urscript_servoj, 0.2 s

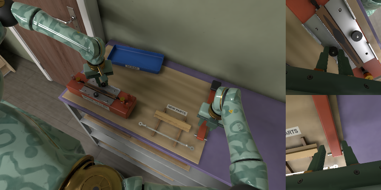R joints 85 72 -84 95 -126 102 -8, 465 -444 68, -1 0 -100, -1 -100 0, 38. L joints 115 16 -116 102 126 -79 142, 440 41 95, -1 0 -100, -64 77 0, 21. Torso joints 314. Base. Camera 101 -322 739, 48 23 -85, 44 -90 1
servoj([1.4847, 1.2580, -1.4650, 1.6607, -2.2006, 1.7784, -0.1409]) # right
rq_move(167) # right
servoj([2.0068, 0.2726, -2.0168, 1.7830, 2.1926, -1.3755, 2.4787]) # left
rq_move(206) # left
set_torso([0.314])
set_base([0.000, 0.000, 0.0000])

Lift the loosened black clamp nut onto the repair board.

servoj([1.4842, 1.2573, -1.4651, 1.6584, -2.1998, 1.7778, -0.1422]) # right
servoj([2.0084, 0.2671, -2.0171, 1.7781, 2.1931, -1.3786, 2.4784]) # left
rq_move(255) # left
set_base([0.000, 0.000, 0.0001])
